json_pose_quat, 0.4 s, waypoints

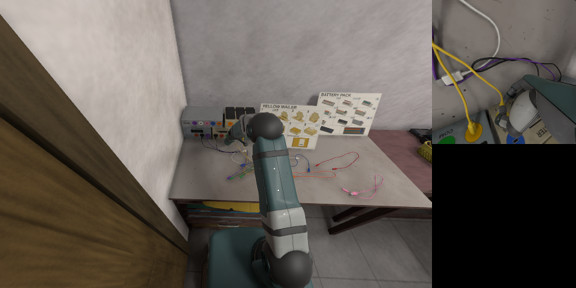R 731 79 38, 75 -43 -51, -4 73 -68, 0, tips 17 36 106, 19 57 108, 6 44 63. Base. Camera 19 176 757, 68 3 -74, 4 -100 0
{"arm": {"position": [0.731, 0.079, 0.038], "rotation": [0.375, -0.166, 0.852, -0.325], "gripper": 0.000, "thumb": [0.017, 0.036, 0.106], "index": [0.019, 0.057, 0.108], "middle": [0.006, 0.044, 0.063]}, "base": [0.000, 0.000, 0.000]}

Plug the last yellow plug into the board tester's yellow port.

{"arm": {"position": [0.739, 0.080, 0.039], "rotation": [0.374, -0.166, 0.853, -0.324], "thumb": [0.020, 0.054, 0.095], "index": [0.022, 0.039, 0.095]}}
